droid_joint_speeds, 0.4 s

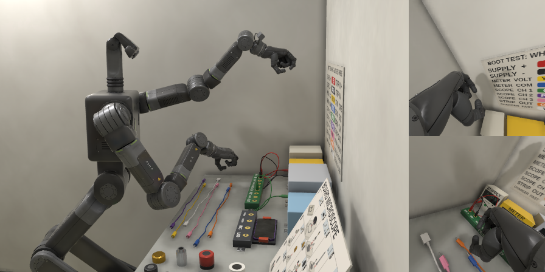R joints 29 -1 -51 105 -9 -75 48, 466 109 842, 23 26 -94, 95 16 28, 8, tips 17 31 107, 18 63 108, 7 44 75, -10 40 66, -21 39 59. L joints 102 -2 -34 45 20 -80 44, 724 55 1259, 38 -21 -90, -91 -26 -33, 8, tips 18 -30 106, 18 -64 108, 6 -43 74, -10 -40 66, -22 -39 59. Torso joints 264. Base. Camera 267 -1493 1339, 6 98 -21, 100 -7 -5

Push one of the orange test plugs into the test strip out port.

[-0.06, 0.03, 0.04, 0.06, 0.10, -0.19, 0.61, 0.92, 0.000, 0.000, 0.000, 0.000, 0.000, 0.000, 0.000, 0.000, 0.000, 0.000, 0.000, 0.000, 0.000, 0.000, 0.000, 0.00, 0.00, 0.00, 0.00, 0.00, 0.00, 0.00, 0.91, 0.000, 0.000, 0.000, 0.000, 0.000, 0.000, 0.000, 0.000, 0.000, 0.000, 0.000, 0.000, 0.000, 0.000, 0.000, 0.001, 0.000, 0.000, 0.000]
